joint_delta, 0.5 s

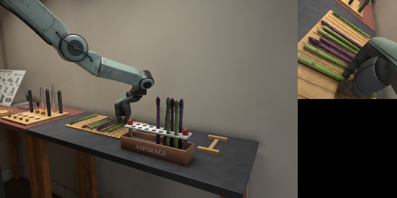R joints 63 39 35 -144 90 63, 429 -420 33, 2 3 -100, 66 75 4, 0, tips 20 45 149, 22 70 150, 8 53 79, -13 50 69. Torso joints 771. Base. Camera -639 -500 354, 98 -5 -18, -5 -100 0

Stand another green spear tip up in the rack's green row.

R501480572501543530501t501507498i501494498m500501499r500500500 B500500500
